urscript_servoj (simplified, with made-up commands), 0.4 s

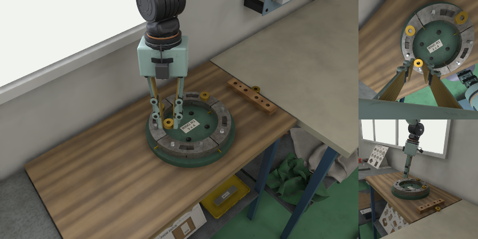R joints 79 42 104 14 40 -136, 220 -713 930, 13 13 -98, -71 70 -1, 30. Torso joints 150. Base. Camera 554 -224 1585, -41 -53 -74, -76 65 -5
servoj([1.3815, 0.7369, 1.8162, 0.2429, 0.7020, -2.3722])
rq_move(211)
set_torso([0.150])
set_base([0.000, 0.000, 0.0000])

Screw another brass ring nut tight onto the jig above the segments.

servoj([1.3049, 0.7364, 1.8284, 0.1150, 0.7556, -2.8121])
rq_move(255)
